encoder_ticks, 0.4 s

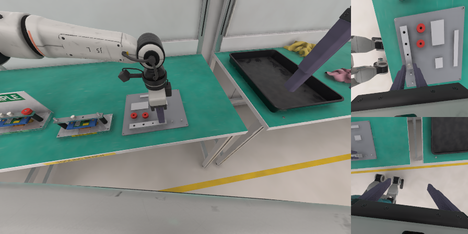R joints 135 61 -100 107 -59 111 -129, 360 -300 285, 0 0 -100, 0 -100 0, 128. L joints 104 26 -106 104 -80 78 -2, 425 81 54, 0 0 -100, 98 22 0, 26. Torso joints 291. Base. Camera 143 5 444, 59 4 -81, 6 -100 0
3583,2740,915,3270,1373,3314,576,128,3232,2342,841,3229,1140,2931,2020,26,291,0,0,2048

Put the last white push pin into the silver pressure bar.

3583,2740,915,3270,1373,3314,576,128,3222,2343,835,3230,1128,2922,2023,26,291,0,0,2048
